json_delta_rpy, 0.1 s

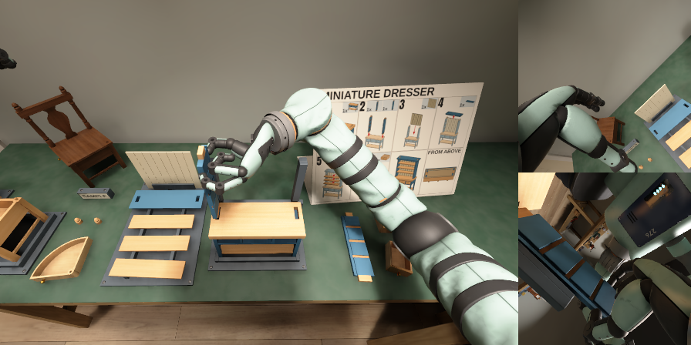R 410 86 286, 0 100 0, -100 0 -1, 24, tips 14 15 91, 14 66 91, 5 38 53. L 419 316 409, 0 0 -100, -100 0 0, 81, tips 13 10 103, 18 -89 104, 3 -90 105. Base. Camera 182 1 523, 66 -1 -75, -1 -100 0

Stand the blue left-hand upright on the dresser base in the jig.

{"right": {"position": {"x": 1.1, "y": 0.0, "z": -2.6}, "grip": 0.12}}
